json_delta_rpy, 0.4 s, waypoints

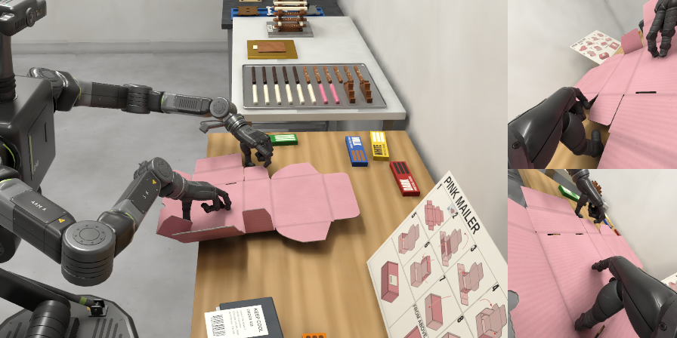R 513 -43 19, 18 1 -98, 81 57 15, 96, tips 13 -13 122, 23 104 125, 5 110 126, -10 40 66, -21 39 59. L 666 182 21, 30 -34 -89, -60 66 -46, 28, tips 16 -17 107, 16 -76 108, 6 -44 74, -10 -40 66, -21 -39 60. Base. Camera 609 -1194 896, 2 84 -54, 100 -3 0

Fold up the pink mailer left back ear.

{"right": {"position": {"x": -0.7, "y": -0.2, "z": -3.7}, "rotation": {"roll": 0.2, "pitch": 0.8, "yaw": 0.1}, "thumb": {"thumb_x": 2.6, "thumb_y": 1.0, "thumb_z": 0.6}, "index": {"index_x": -0.1, "index_y": 1.1, "index_z": -1.2}, "middle": {"middle_x": 1.0, "middle_y": -3.0, "middle_z": -1.0}, "ring": {"ring_x": -0.1, "ring_y": 0.1, "ring_z": -0.4}, "little": {"little_x": 0.0, "little_y": 0.4, "little_z": -0.6}}, "left": {"position": {"x": 0.5, "y": -27.6, "z": 3.5}, "rotation": {"roll": 1.0, "pitch": 0.8, "yaw": 0.0}, "thumb": {"thumb_x": -0.1, "thumb_y": 0.4, "thumb_z": 0.0}, "index": {"index_x": -0.1, "index_y": -0.1, "index_z": 0.0}, "middle": {"middle_x": 0.0, "middle_y": 0.4, "middle_z": 0.1}, "ring": {"ring_x": -0.1, "ring_y": -0.2, "ring_z": 0.0}, "little": {"little_x": 0.4, "little_y": 0.0, "little_z": 0.6}}, "base": {"forward": -0.1, "left": 0.0, "turn_left": 0.0}}
